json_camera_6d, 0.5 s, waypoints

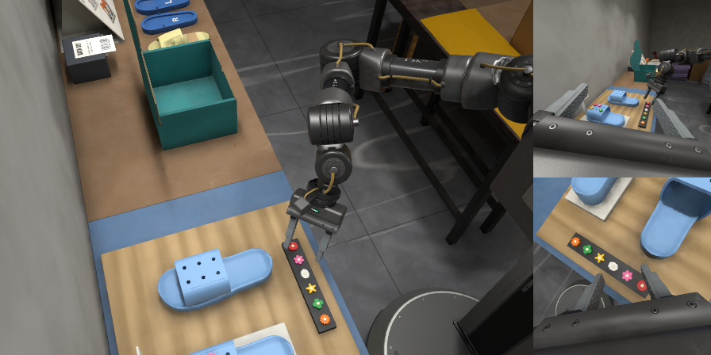R 79 152 1065, -25 88 41, -90 -37 23, 62. L 226 292 634, -68 -56 47, 70 -32 64, 110. Camera 1878, 3 -59 -81
{"right": {"position": [0.079, 0.152, 1.065], "rotation": [-0.354, 0.307, -0.884, -0.901, -0.366, 0.234], "gripper": 0.062}, "left": {"position": [0.226, 0.292, 0.634], "rotation": [0.208, -0.764, -0.611, 0.704, -0.317, 0.636], "gripper": 0.110}}

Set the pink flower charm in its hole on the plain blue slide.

{"right": {"position": [0.072, 0.177, 1.098], "rotation": [-0.353, 0.307, -0.884, -0.901, -0.365, 0.234], "gripper": 0.030}, "left": {"position": [0.226, 0.292, 0.634], "rotation": [0.208, -0.764, -0.611, 0.704, -0.317, 0.636], "gripper": 0.110}}
